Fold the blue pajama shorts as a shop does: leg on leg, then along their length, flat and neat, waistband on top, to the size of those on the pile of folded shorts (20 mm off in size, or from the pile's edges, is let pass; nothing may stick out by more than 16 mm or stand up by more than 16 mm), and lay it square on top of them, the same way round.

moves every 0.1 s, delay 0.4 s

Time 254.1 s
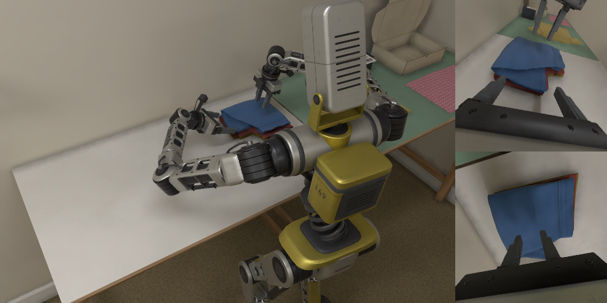C542 R547747595485599504555512418037e623700571 L516756574575545549555500416099e472731474

R489513506500500497500
R493518504500500498500
R497522501500500499500
R499521501
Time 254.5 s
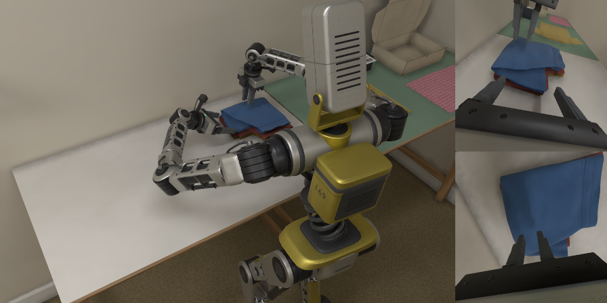C542 R535751602493600500555504417025e601698565 L516756574575545549555500416099e472731474

R500518501501500500503
R500510500500500500497
R500504500500500500496
R500503500
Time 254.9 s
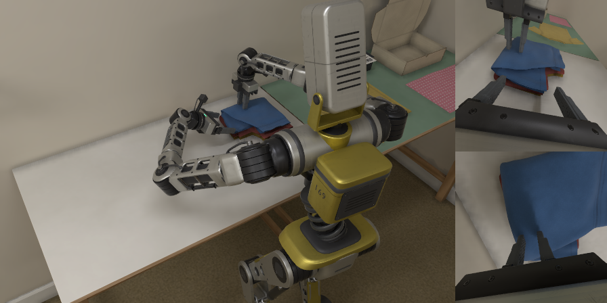C542 R531758603497600499555501417025e590699559 L516756573575545549555500416099e472731474

hold
hold
hold
hold
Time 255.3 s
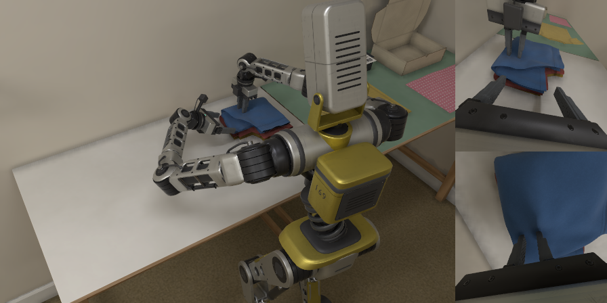C542 R531762603497600500555502417022e589701558 L516756573575545549555500416099e472730474

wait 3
R501503499499501499507
R501503498
R502503496499500500513
R503503495498500500500
R503503496498500499508
R503503495
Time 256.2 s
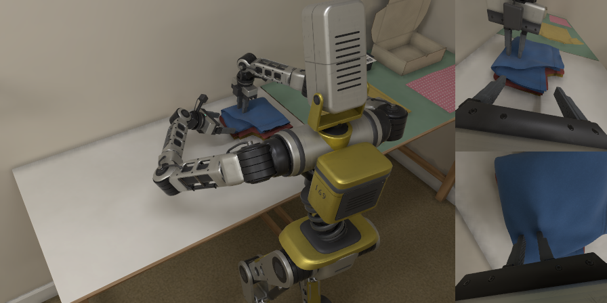C542 R531762603497600500555502417024e589701558 L516756573575545549555500416099e472731474

R503503495499500499508
R504503495
R503503495499500500508
R503504495
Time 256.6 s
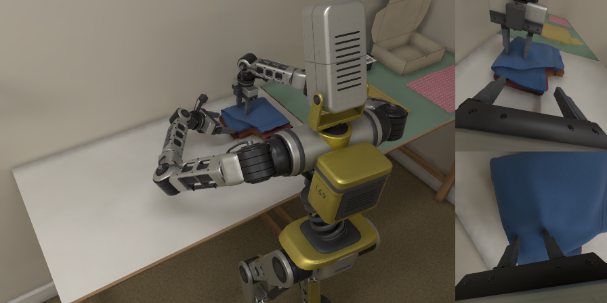C542 R532762602498600499555500417045e591701559 L516756573575545549555500416099e472731474

R503504496499500500508
R503503495
R503503495499500499508
R504504495
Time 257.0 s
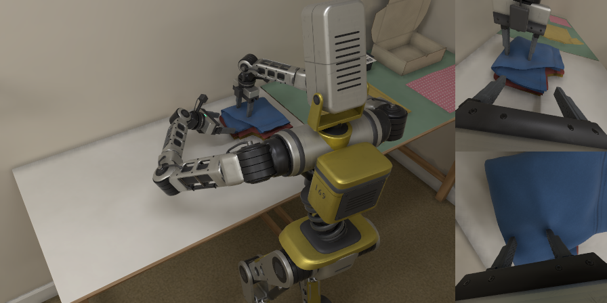C542 R533762600498600498555500417061e594702561 L516756573575545549555500416099e472731474

R503503495499500500507
R503503495
R503504495499500500508
R504503494
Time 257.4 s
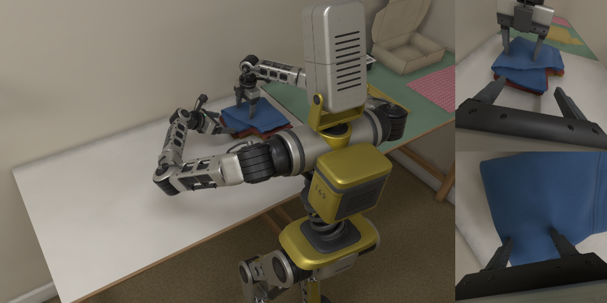C542 R534762599498600498555500417076e597703563 L516756573575545549555500416099e472731474

R504503495499500499508
R503504495
R503503495499500500508
R504503495
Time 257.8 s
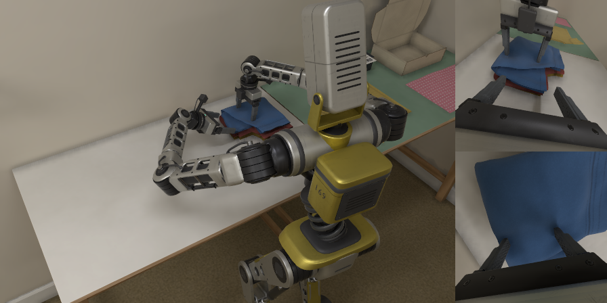C542 R535762597498600499555500417090e600703564 L516756573575545549555500416099e472731474

R503504496
hold
hold
hold
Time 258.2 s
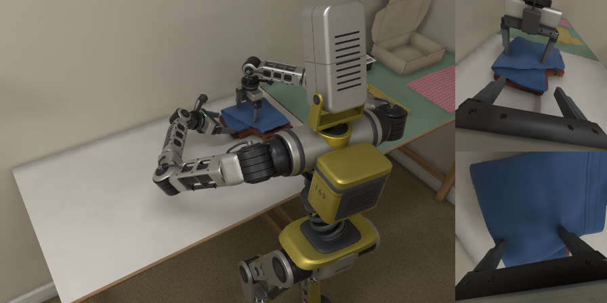C542 R536762595498600499555500417106e603704565 L516756573575545549555500416099e472731474

R501497499
R501493498
R501490498
R501487500499500500490
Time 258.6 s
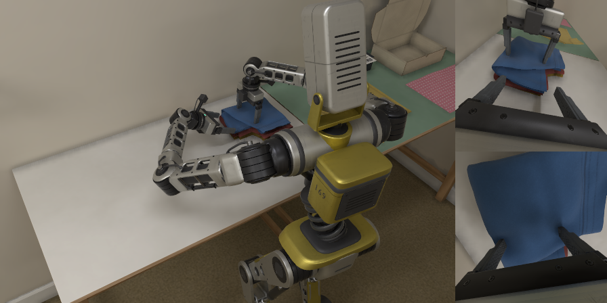C542 R537762595497600499555500417106e604704565 L516756573575545549555500416099e472731474

R500488502499500501490
R501491505499500501473
R503494509
R504495513500500501483
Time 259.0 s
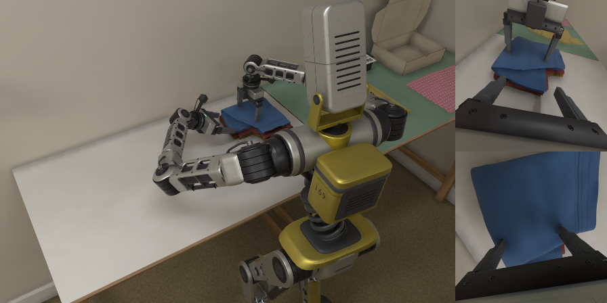C542 R537759594498600498555499417106e604703566 L516756574575545549555500416099e472731474

R505496515
R506497517501500501488
R505499516
R505500514500500501500
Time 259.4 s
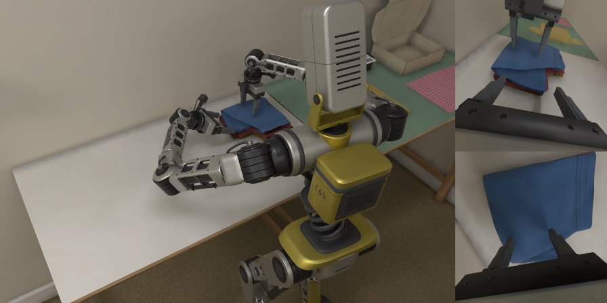C542 R538755597497600496555499417055e604701566 L516756574575545549555500416099e472731474

R503500508
hold
R499500500
hold
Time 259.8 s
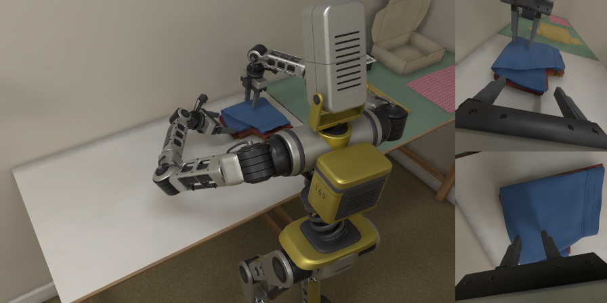C542 R540754604495600497555500417040e603699566 L516756574575545549555500416099e472731474

hold
R504500505501500500496
R509500509501500500490
R512500512501501500500
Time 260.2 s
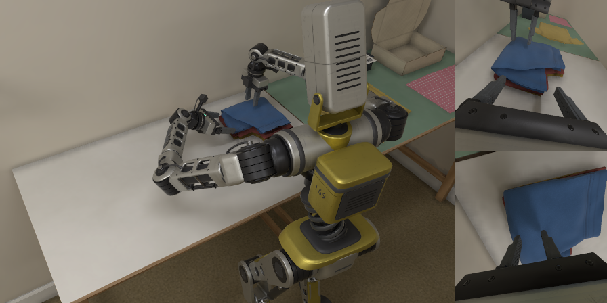C542 R541754606495600497555500417040e602699566 L516756574575545549555500416099e472731474

R512500512501500499492
R513500513502500499500
R512500512502500500493
R509500510502500500500
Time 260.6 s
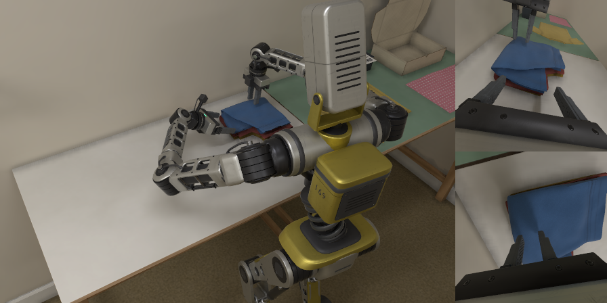C542 R542754608495600498555501417030e603699566 L516756574575545549555500416099e472731474

R505500507
R503503504501500499500
R501507502
R500512501
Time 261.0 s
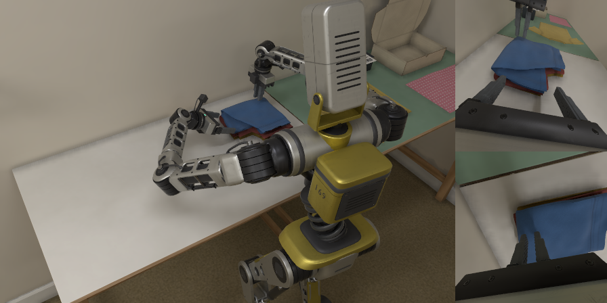C542 R548754614495600500555503417015e606698567 L516756574575545549555500416099e472731474

R500515501501500500497
R500515501
R500513501
R500508500
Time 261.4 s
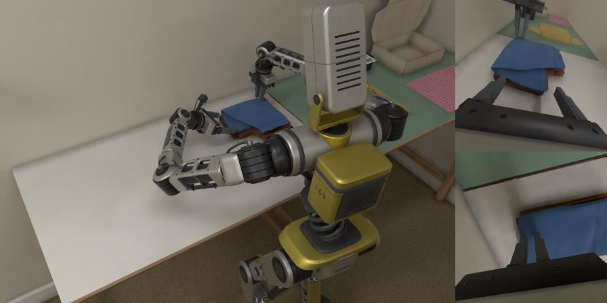C542 R549755615496600502555504417015e606699567 L516756574575545549555500416099e472731474

hold
hold
hold
hold
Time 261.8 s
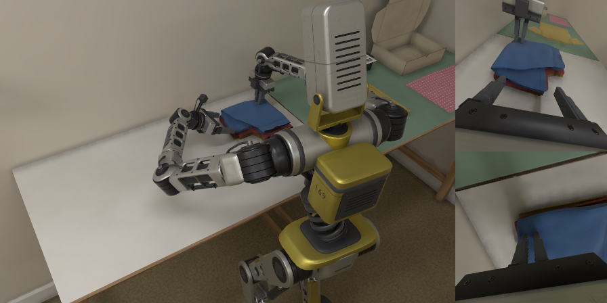C542 R549761616496600503555504417012e605701566 L516756573575545549555500416099e472731474

R500502500
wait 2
R500503500499500499500
R500503499499500499506
R501502498499500499500
R503503497499500499509
R503503496
R503503496498500499507
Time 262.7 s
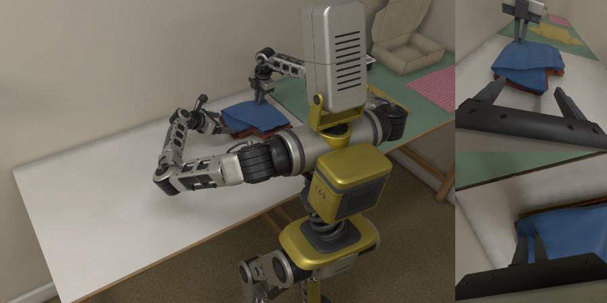C542 R549762616496600502555504417012e604702566 L516756573575545549555500416099e472731474

R503503496
R503503496498500499508
R503504496
R503504496499501499507
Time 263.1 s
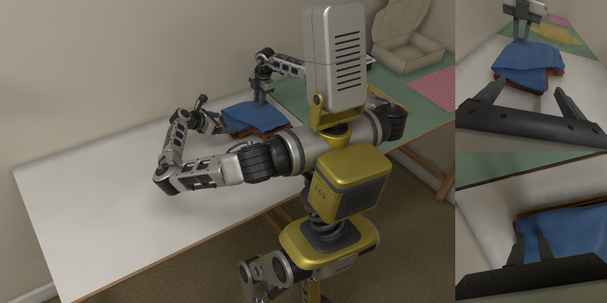C542 R550762615497600502555503417025e605702566 L516756573575545549555500416099e472731474

R503504495
R503504496499500500507
R504504495
R503504496499500499507
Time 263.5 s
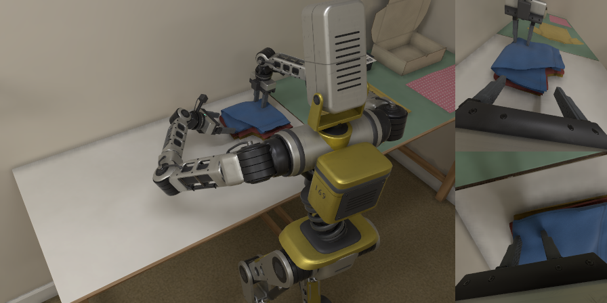C542 R550762614498600500555501417039e606702567 L516756573575545549555500416099e472731474

R503504496
R503504496499500499508
R504504495
R504504495499500500507
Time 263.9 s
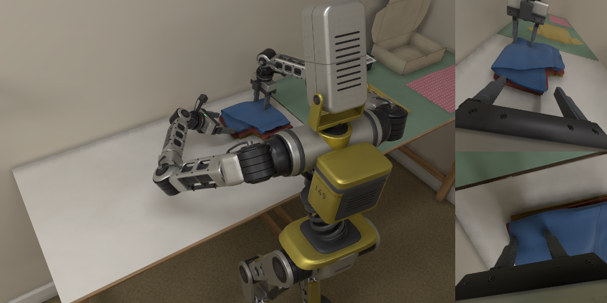C542 R551762612498600500555501416053e609702568 L516756573575545549555500416099e472731474

R504504495
R503504496499500499507
R503504496499500499500
R503504496499500499508
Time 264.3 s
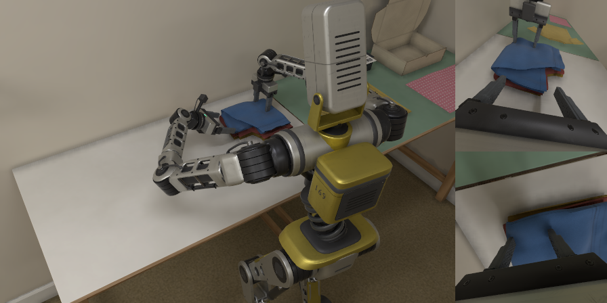C542 R552762611499600500555500416067e611703568 L516756573575545549555500416099e472731474

R504504495
R503504496
hold
hold
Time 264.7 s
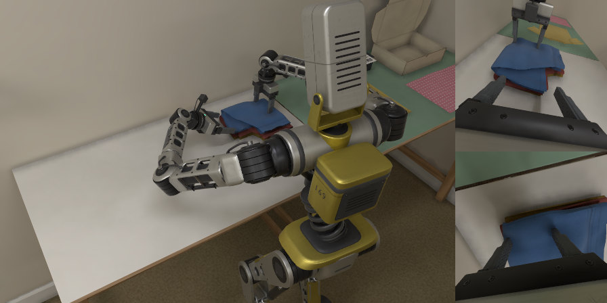C542 R553762609498600500555501416080e614703569 L516756573575545549555500416099e472731474

hold
hold
hold
hold
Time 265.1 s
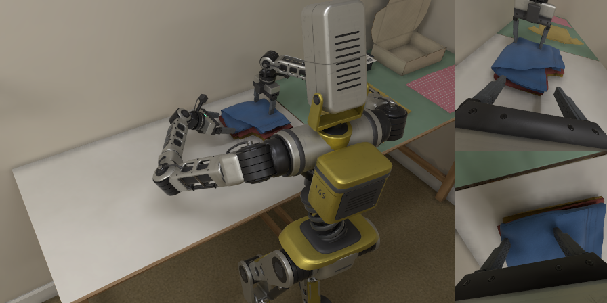C542 R554762608499600500555500416088e615703569 L516756573575545549555500416099e472731474

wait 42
R501498499499500500500
R501495499
R501492499498500500500
R501488499498499501500
R501486499499499502500
R502486499499500504504
R504488499499500505500
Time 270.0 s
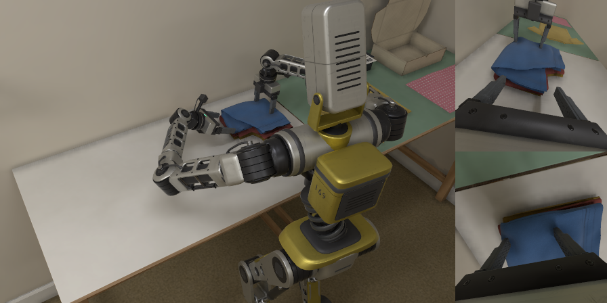C542 R554761608498600499555500416088e616703569 L516756574575545549555500416099e472731474

R506490498499500505497
R506492497499500504500
R506495497500500503500
R503497498500500502500
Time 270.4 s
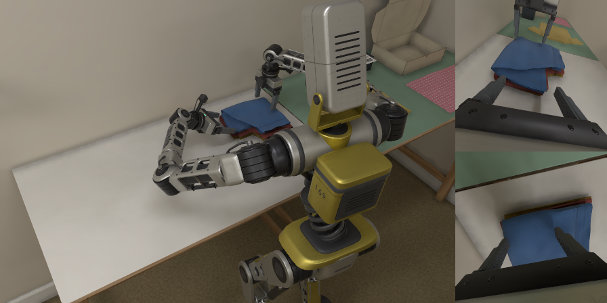C542 R555755608494600497556501417092e618701570 L516756574575545549555500416099e472731474

hold
hold
hold
hold
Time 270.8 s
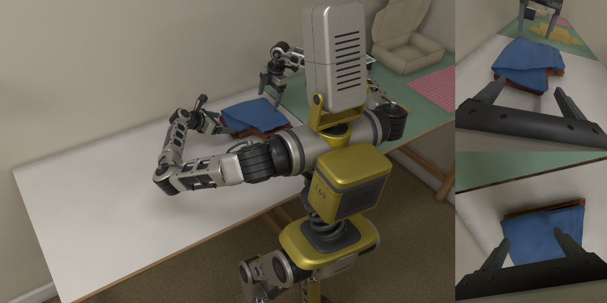C542 R558752607488599496555503417089e625701571 L516756574575545549555500416099e472731474

hold
R498500501501494499493
R495499502502488499486
R494498502502486499500
R495498503503486499493
R495498503503485499500
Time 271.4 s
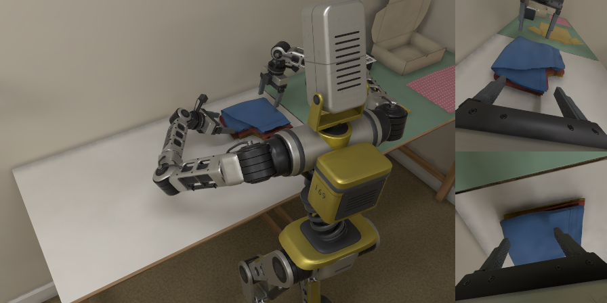C542 R557752607488599496557503418087e626701571 L516756574575545549555500416099e472731474

R494499503503485499493
R494499503503486499500
R494499502502486499493
R495499503502486499500
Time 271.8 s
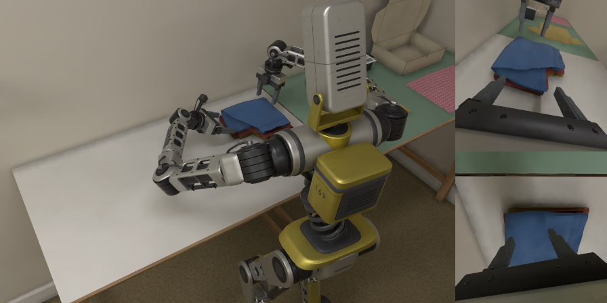C542 R555751608491600498573505432068e622699571 L516756574575545549555500416099e472731474

R494500503503486499493
R494500503503486499500
R494500503502485499494
R495500504502485499500
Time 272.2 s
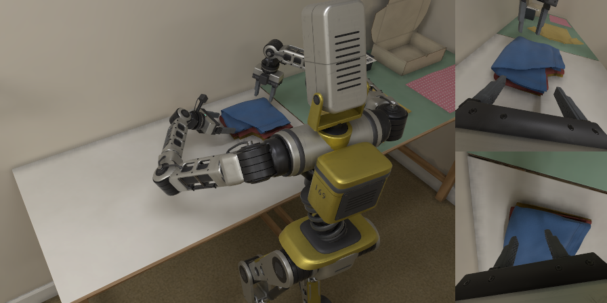C542 R552750609493600499586506450054e618698571 L516756574575545549555500416099e472731474

R495500504503486499494
R494500503503486499500
R494501503503486499495
R494501503503486499500
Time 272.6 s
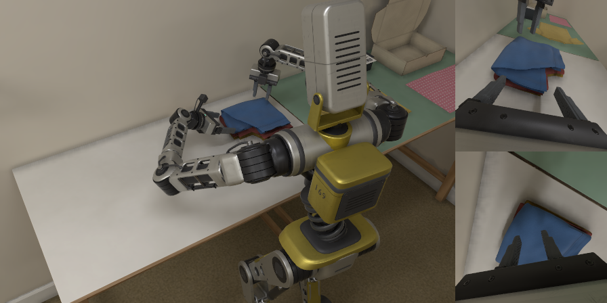C542 R550750610494600501595506468041e614697570 L516756574575545549555500416099e472731474

R494502504502486499494
R494502504502486499500
R494502504503485499495
R494502504503485499500
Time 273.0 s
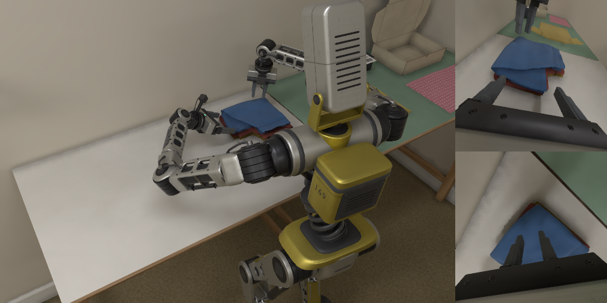C542 R548751611495600504599506490030e611697569 L516756574575545549555500416099e472731474

R494503504503486499494
R494503505503486499500
R494503504502486499496
R494504504502486499500
